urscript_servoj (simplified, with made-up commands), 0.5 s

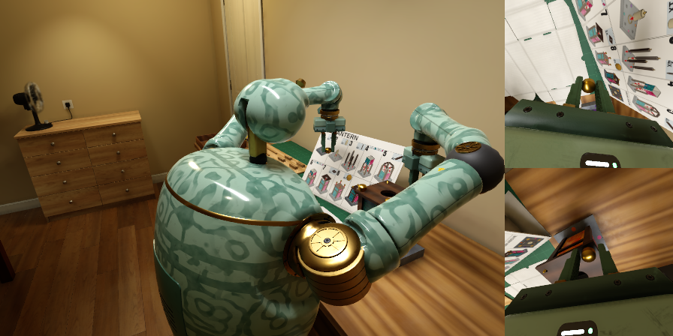R joints 121 12 -103 66 147 -111 106, 583 -70 221, -1 0 -100, -32 -95 0, 34. L joints 130 37 -116 65 152 -113 116, 600 316 242, -2 -1 -100, 82 -57 -1, 24. Torso joints 257. Base. Camera -216 -538 660, 45 81 -39, 86 -51 -6
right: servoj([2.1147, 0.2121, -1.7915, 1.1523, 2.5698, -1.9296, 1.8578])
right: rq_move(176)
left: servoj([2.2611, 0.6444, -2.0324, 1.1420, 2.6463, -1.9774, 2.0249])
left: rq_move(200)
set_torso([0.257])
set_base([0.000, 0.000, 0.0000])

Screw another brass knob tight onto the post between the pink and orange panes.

right: servoj([1.9517, 0.2191, -1.4954, 1.1406, 2.4674, -2.1795, 0.8291])
left: rq_move(255)
